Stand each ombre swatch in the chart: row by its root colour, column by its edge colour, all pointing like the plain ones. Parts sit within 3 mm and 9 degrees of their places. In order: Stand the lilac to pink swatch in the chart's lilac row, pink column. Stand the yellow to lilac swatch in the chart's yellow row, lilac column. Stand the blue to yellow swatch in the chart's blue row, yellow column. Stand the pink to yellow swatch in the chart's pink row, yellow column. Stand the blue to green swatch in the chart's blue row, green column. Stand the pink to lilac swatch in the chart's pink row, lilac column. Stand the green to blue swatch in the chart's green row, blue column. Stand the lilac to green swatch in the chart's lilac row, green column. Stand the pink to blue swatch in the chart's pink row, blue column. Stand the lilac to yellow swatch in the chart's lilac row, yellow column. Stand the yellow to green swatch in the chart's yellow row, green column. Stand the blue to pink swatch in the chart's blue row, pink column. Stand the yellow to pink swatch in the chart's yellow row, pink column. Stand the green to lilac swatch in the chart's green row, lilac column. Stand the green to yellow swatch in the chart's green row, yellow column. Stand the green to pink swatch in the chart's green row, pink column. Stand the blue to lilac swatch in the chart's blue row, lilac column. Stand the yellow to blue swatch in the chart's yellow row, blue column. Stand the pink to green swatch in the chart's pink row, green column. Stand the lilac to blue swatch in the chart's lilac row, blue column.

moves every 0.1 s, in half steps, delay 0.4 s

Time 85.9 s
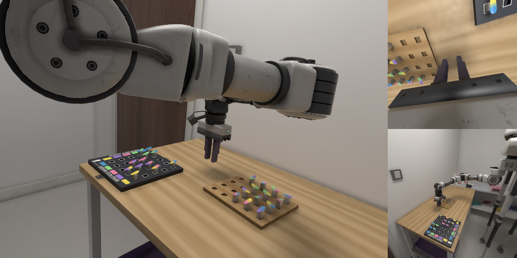C516 R523581441499600500435500576021e549510357

R570506473
R543510484
R515512492500502500500
R506510497
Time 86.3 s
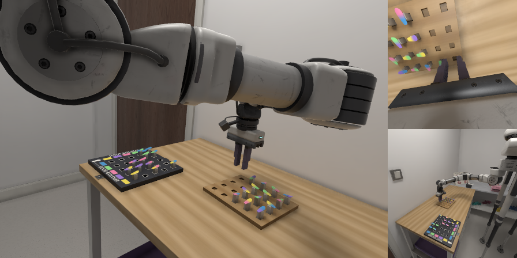C516 R546581432500600500437499578021e554510343

R500506500
hold
hold
hold
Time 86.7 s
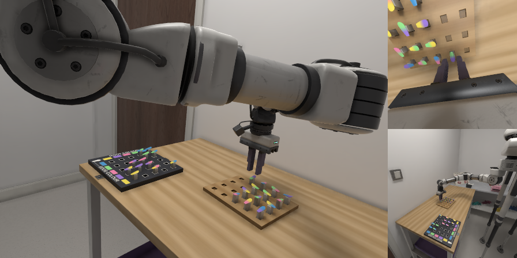C516 R554583429500600500438499578021e556511339

hold
R498522500
R498540500
R498544500
R498530500
R498516500
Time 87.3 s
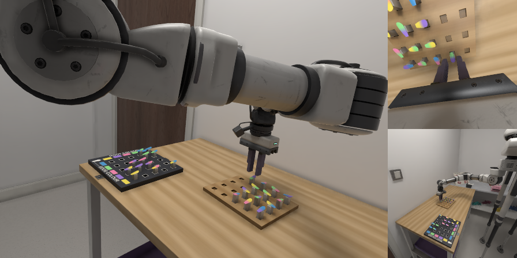C516 R554583429500600500438500578021e556511339

R500506500
hold
R500500500500500500487
hold
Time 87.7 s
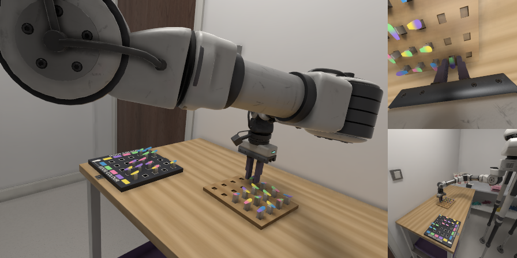C516 R554591429500600500438500578021e555514340

hold
hold
hold
hold
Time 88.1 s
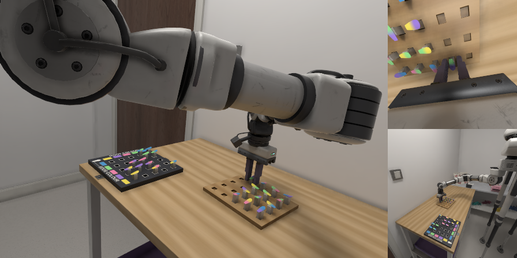C516 R554591429500600500438500578021e555515340

R500484500
R500468500
R494452503
R480450504498498500500
R453454509
R425464514500498500500
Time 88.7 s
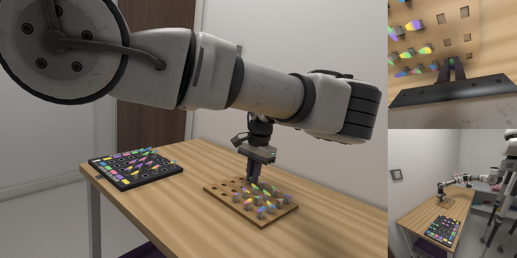C516 R554591429500600500438500578011e555514340

R393480517500496500500e491502527
R375492521e486506538
R364500524500496500500
R362502524
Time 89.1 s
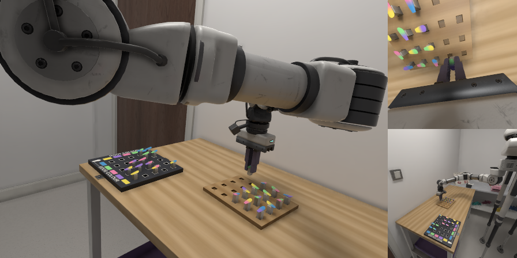C516 R550581430500600500437500578011e556509340

R362500524500496502500
R362500524
R364500524500496502500
R362500524
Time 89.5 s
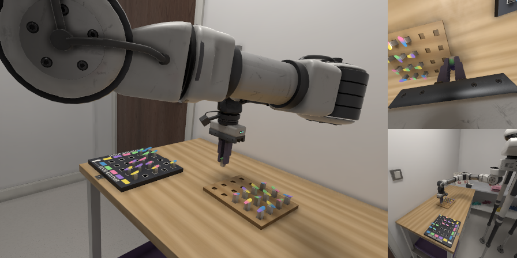C516 R526578434500600500436500576011e553509348

R364500524500496500500
R362500526e434510579
R364500526e425512578
R366500524502496500500e423510572
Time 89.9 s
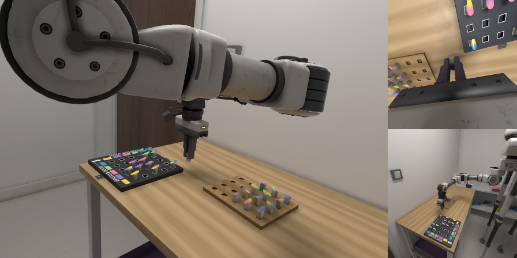C516 R498578438500600500434500575011e546510362

R383502520
R405506516
R439516512500498502500
R465528508
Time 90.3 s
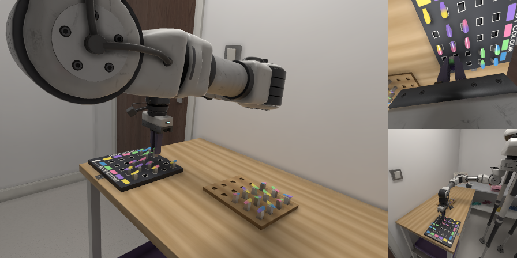C516 R470578443500600499433500574011e532512378

R486534503
R494532501
R500520500
hold
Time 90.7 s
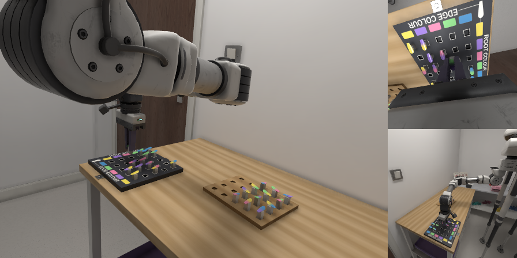C516 R450580447500600500431500572011e519513388

hold
hold
hold
R500508502
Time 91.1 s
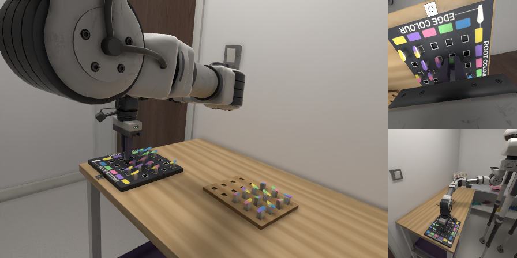C516 R448586447500600500431500572011e517516389

R500516502
R500520502
R500518500
R500518500
R500516500
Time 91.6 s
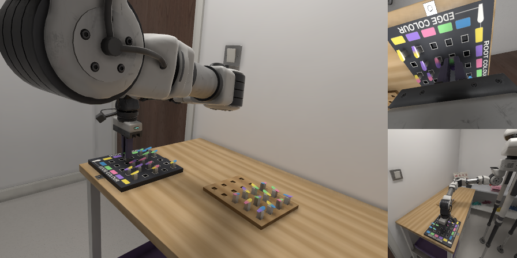C516 R448587447500600500431500572011e517516389

R500512500
hold
hold
R500500500500500500510
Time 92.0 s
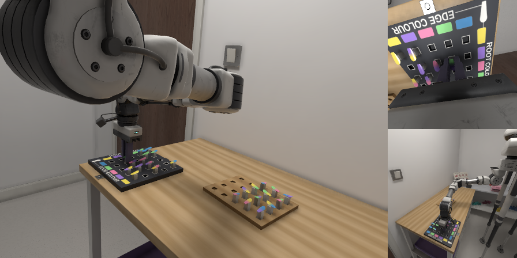C516 R448590447500600500431500572011e517518389

hold
hold
hold
hold
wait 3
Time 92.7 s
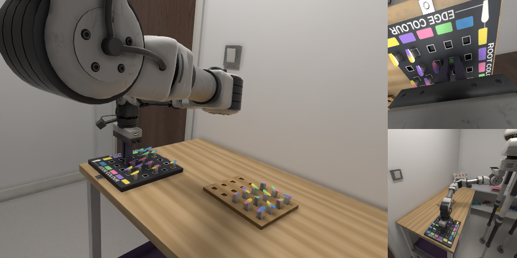C516 R448591447500600500431500572011e517518389

R500480500
R502462500
R514454495
R529462485
R555472470500502500500
R580480456500504500500e573494444
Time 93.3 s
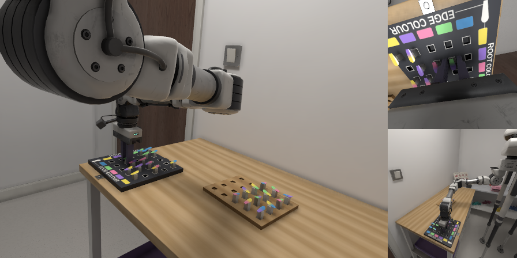C516 R448590447500600500431500572021e517518389

R607490443
R618498436498504500500
R624500433498504500500
R622502433498504500500
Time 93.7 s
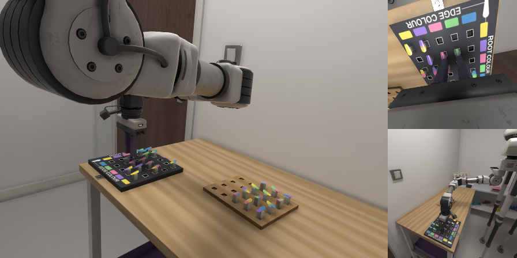C516 R454582444500600500431500572021e523513386

R622500435e569496390
R622500433498504500500
R624500433
R624502433500504498500
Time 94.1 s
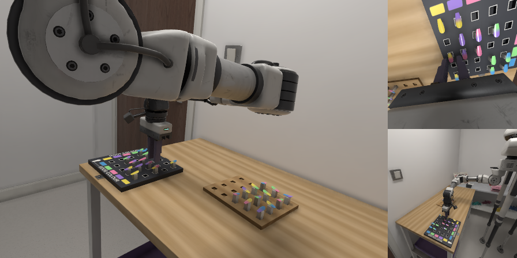C516 R474581434500600500433499574021e541512368

R624500435500504498500
R620500436e525488389
R611502441498504500500e516494400
R593502450e508498421
